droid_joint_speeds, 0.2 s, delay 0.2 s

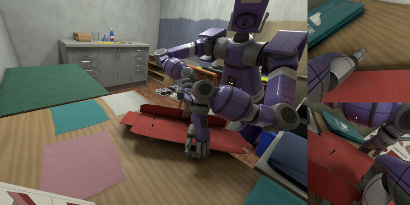R joints 99 40 -95 127 23 -49 57, 433 37 38, 17 20 -97, 63 73 26, 0, tips 16 23 124, 20 38 120, 5 39 121, -12 47 122. L joints 78 26 -50 96 26 -110 121, 571 153 16, 14 -29 -95, -26 -94 24, 0, tips 65 -96 80, 23 -81 105, 5 -84 111, -13 -77 106. Torso joints 373. Base. Camera 934 393 406, -54 -70 -46, -81 57 8

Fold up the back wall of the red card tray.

[0.06, -0.04, -0.02, -0.03, 0.13, -0.05, -0.03, 0.93, -0.001, -0.010, -0.005, 0.001, 0.013, 0.005, -0.005, 0.005, 0.000, 0.000, 0.011, 0.000, 0.00, 0.00, 0.00, 0.01, 0.00, -0.01, 0.00, 1.00, 0.000, 0.000, 0.000, 0.000, 0.000, 0.000, 0.000, 0.000, 0.000, 0.001, -0.004, -0.005, 0.000, 0.000, 0.000, 0.00]
